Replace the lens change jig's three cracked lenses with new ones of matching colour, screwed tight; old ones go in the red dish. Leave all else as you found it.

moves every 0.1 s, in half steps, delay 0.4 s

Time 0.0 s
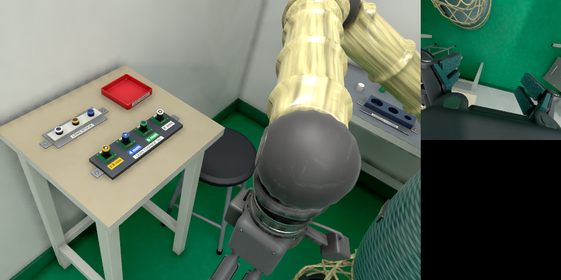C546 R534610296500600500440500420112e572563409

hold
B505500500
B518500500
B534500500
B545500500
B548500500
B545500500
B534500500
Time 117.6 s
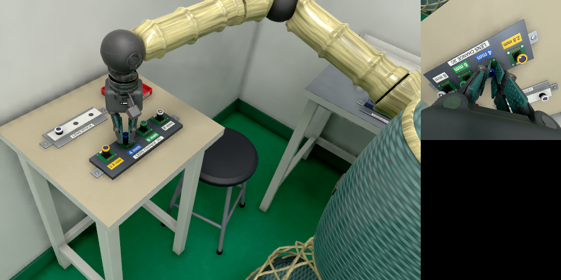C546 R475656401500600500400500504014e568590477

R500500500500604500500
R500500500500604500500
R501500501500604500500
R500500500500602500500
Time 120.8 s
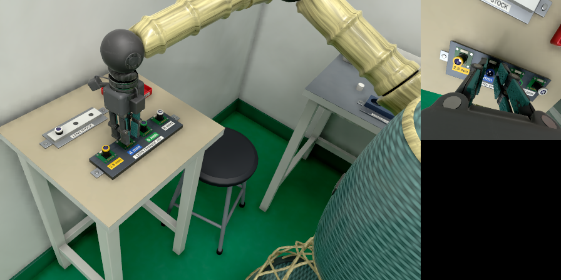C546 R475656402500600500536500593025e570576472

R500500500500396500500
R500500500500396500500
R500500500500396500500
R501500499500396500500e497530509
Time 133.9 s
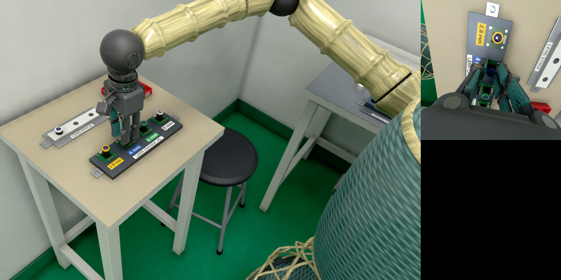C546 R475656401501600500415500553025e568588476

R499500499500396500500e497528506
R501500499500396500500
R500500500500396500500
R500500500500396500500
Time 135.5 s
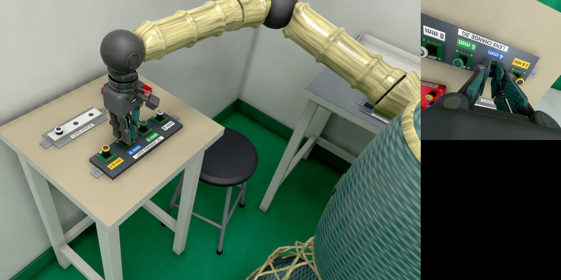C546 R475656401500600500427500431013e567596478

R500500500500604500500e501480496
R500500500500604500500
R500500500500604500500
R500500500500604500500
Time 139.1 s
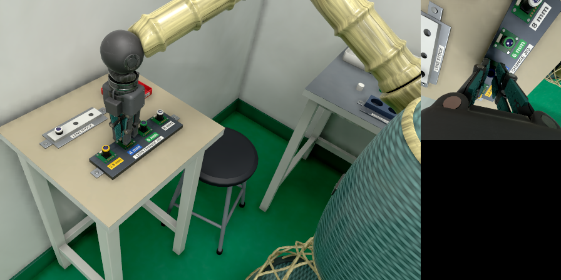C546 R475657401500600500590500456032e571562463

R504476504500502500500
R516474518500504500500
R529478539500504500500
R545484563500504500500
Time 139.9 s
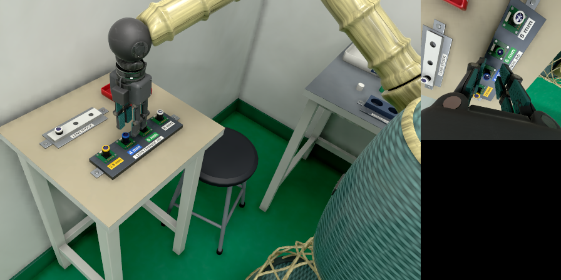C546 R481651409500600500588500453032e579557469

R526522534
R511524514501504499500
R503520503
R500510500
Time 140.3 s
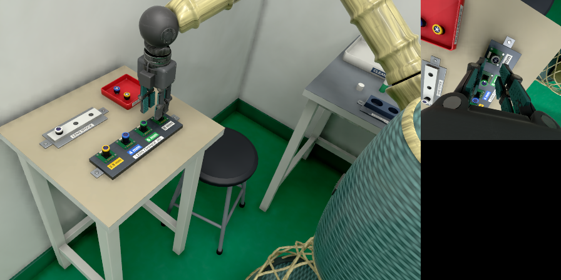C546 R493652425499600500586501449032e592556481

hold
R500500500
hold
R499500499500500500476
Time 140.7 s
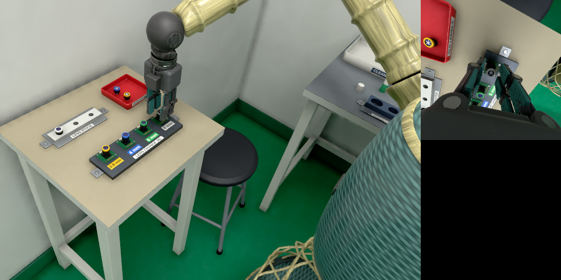C546 R495656427500600500585500448032e593558482

hold
hold
hold
R500500500500496500500
R500500500500472500500
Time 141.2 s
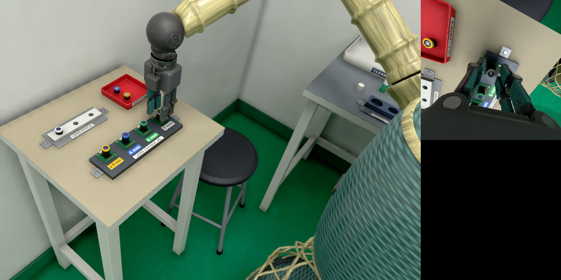C546 R495657427500600500585500448027e593558482

R500500500500444500500
R500500500500418500500
R500500500500402500500
R500498500500396500500e499544527
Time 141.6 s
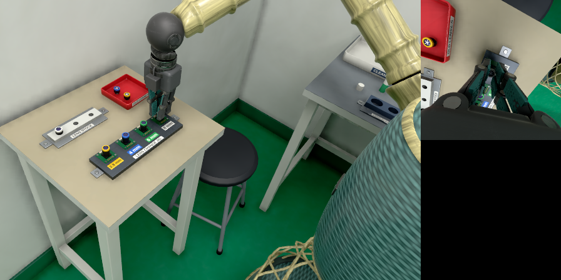C546 R495657427500600500587500451013e593558483

R500498500500396500500
R500498500500398500500
R500498500500396500500
R500498500500396500500
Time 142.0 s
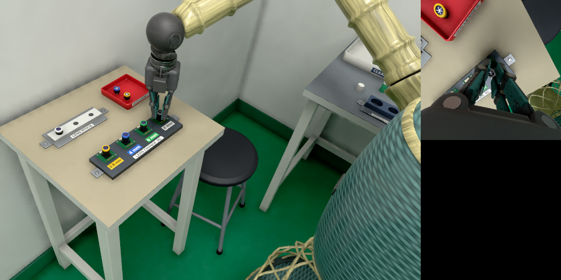C546 R495657427500600500599500512013e592566488

R500498500500396500500e497536514
R500498500501396499500
R500498500500398500500
R500498500500398500500
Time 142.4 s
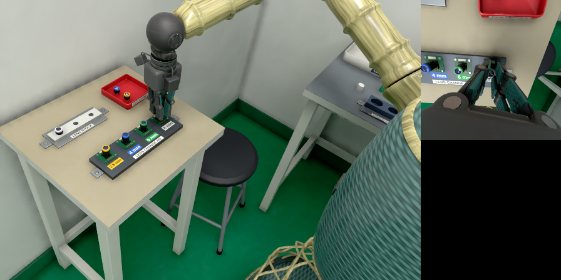C546 R495657427500600500562500578013e592573492

R500498500501396501500
R500498500501396501500e497530509
R500498500500398500500
R500498500500396500500
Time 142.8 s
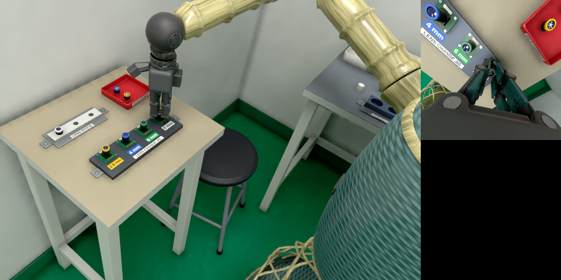C546 R495657427500600500490500599013e592580494

R500498500501396501500
R500498500501396501500
R500498500500396500500e499524507
R500498500501396501500
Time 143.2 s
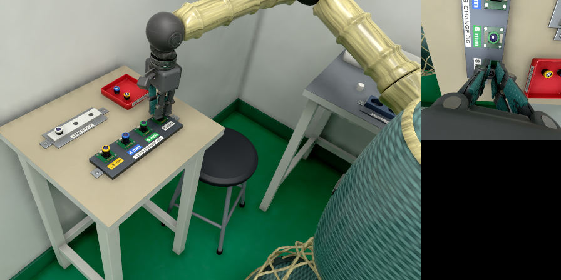C546 R495657427501600499423501563013e592586496

R500498500501396501500
R500498500500398500500e501522507
R500498500500396500500
R500498500499396501500
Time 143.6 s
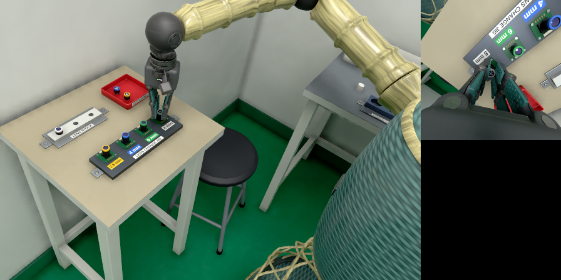C546 R495656427501600500402501480013e591591497

R500498500499396501500
R500498500500398500500e499522504
R500498500500398500500
R500498500499412501500
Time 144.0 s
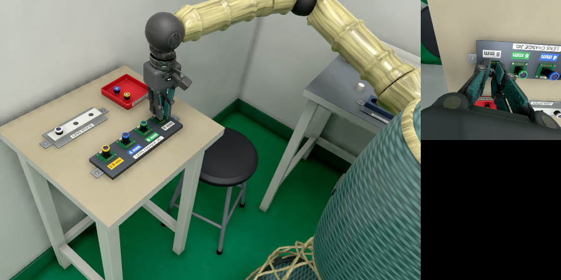C546 R495656427501600500436501423013e591595498

R500498500499430501500
R500498500500460500500
hold
hold
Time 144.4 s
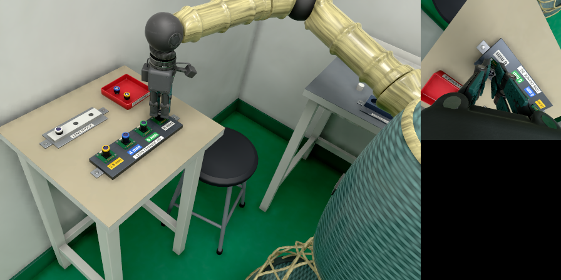C546 R495656427501600501507500400013e590599499

R500500500499528501511
R500500500499560501500
R501500499500582500500e503490500
R500500497499596499500
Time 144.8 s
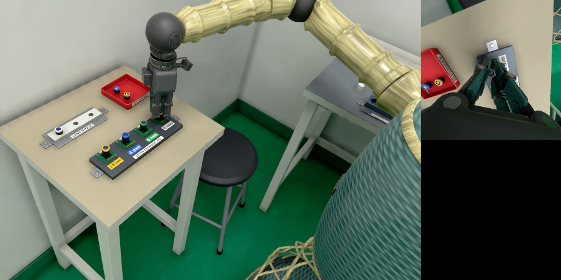C546 R495656427500600501531501405013e590599499

R499500499499604499500
R500500500500606500500e500486497
R501498499500604500500
R500500500500604500500
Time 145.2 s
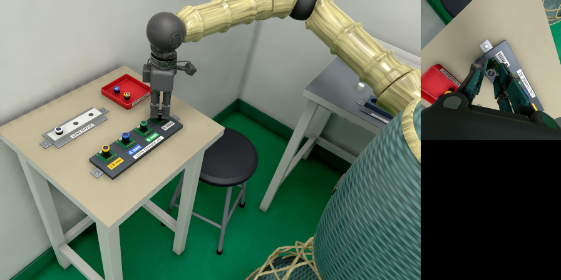C546 R495656427500600500475500403025e591597498

R500500500500604500500
R500498500500604500500
R500498500500604500500e501482496
R500500500500606500500
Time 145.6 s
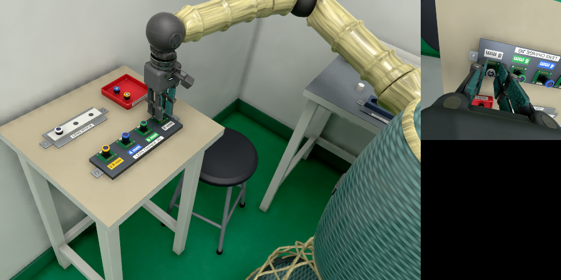C546 R495656427500600500419500441025e591593498

R500500500500604500500
R501498499500604500500
R500498497500604500500e503480494
R500500500500604500500
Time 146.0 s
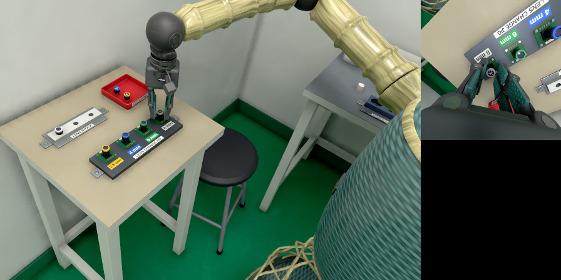C546 R495656427500600500401500516025e591588497

R500500500500604500500
R501498499500604500500
R499498499500604500500
R500500500500604500500e501474490
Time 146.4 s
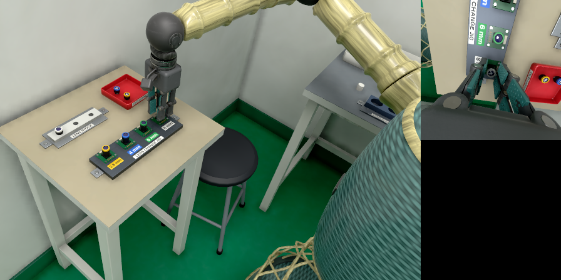C546 R495657427500600500450500587025e592583495

R500500500500604500500
R500500500500606500500
R500498500500604500500e501470487
R499498499500604500500
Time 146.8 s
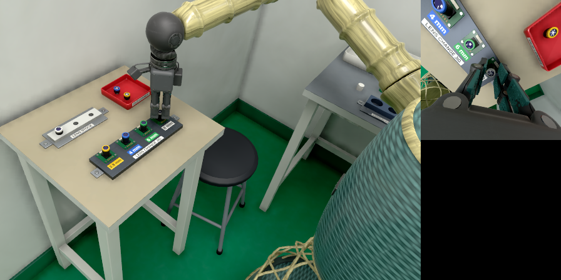C546 R495656427500600500516500599025e592577493

R500500500500604500500
R500498497500602500500
R501498499500588500500e501472484
R501500501500564500485
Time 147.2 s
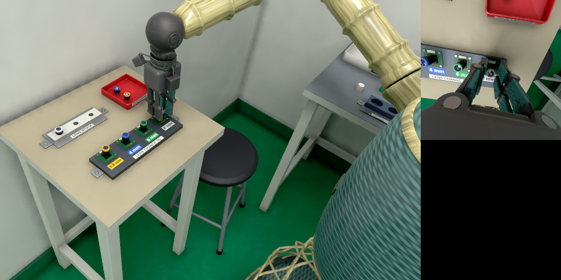C546 R495656427500600500582500558025e592570490

R500500500500512500500
R499500499500458500500
R500500500500420500500
R500500500500402500500
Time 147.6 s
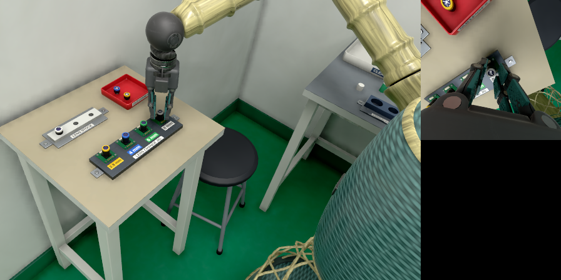C546 R495656427500600500600500491025e593563486

R500500500500396500495
R500500500500396500500e500540520
R500500500500396500500
R500500500500394500500
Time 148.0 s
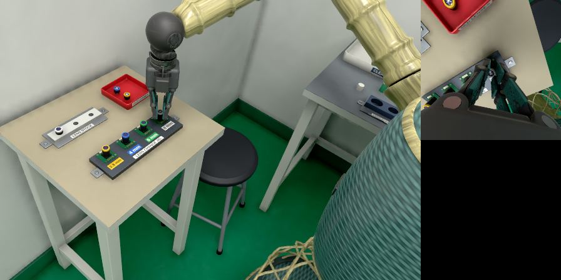C546 R495656427500600500596500527014e592568489

R500500500500396500500
R500500500500396500500
R500500500500394500500e499532513
R500500500500394500500
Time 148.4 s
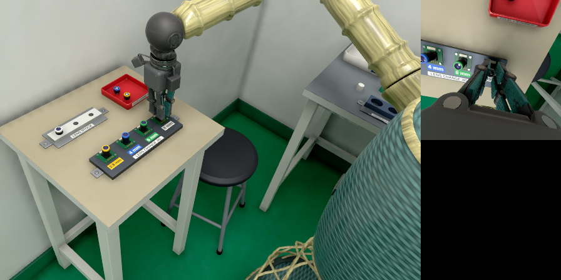C546 R495656427500600500549500587014e592576492

R500500500500396500500
R500500500500396500500e499530510
R500500500500396500500
R500500500500396500500
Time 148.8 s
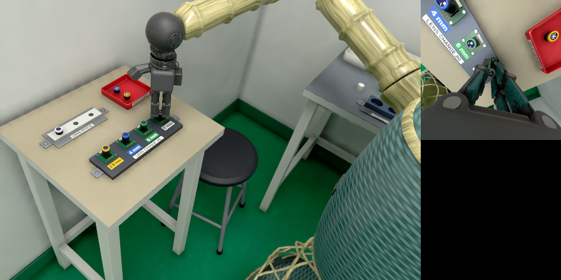C546 R495656427500600500473500596014e592582495

R500500500500394500500
R500500500500396500500e499526507
R500500500500396500500
R500500500500396500500
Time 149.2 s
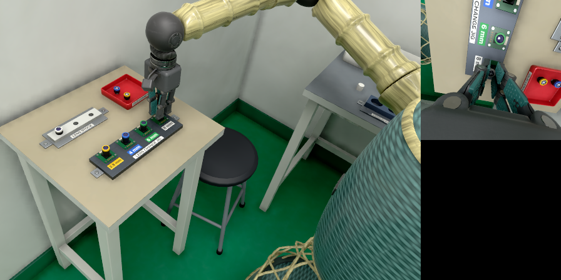C546 R495656427500600500413500549014e591588496

R500500500500394500500
R500500500500396500500e500522506
R500500500500396500500
R500500500499394501500
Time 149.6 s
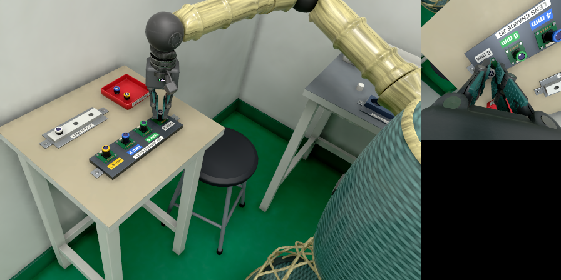C546 R495656427501600500404501473014e591592497

R500500500500396500500
R500500500500398500500e499522504
R500500500500410500500
R500500500499430501500
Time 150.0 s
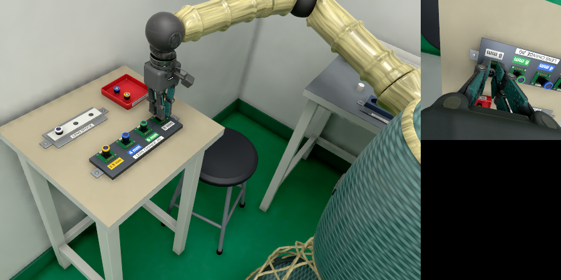C546 R495656427500600500452501413014e591596498

R500500500500460500500
R500500500500486500500
hold
hold
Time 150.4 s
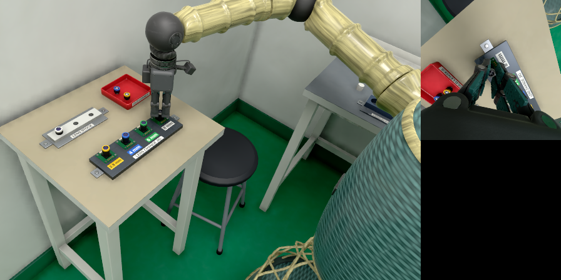C546 R495656427500600500520500402014e590600499

R500500500500530500511
R500500500500560500500
R501498499500582500500e501490499
R500498497500596500500
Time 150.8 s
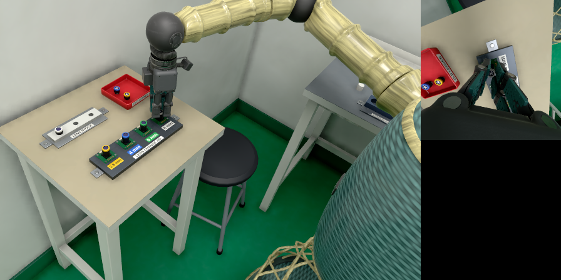C546 R495656427500600500532500405014e590600499

R499500499500602500500
R500500500500604500500
R500500500500606500500e501488499
R500498500500606500500
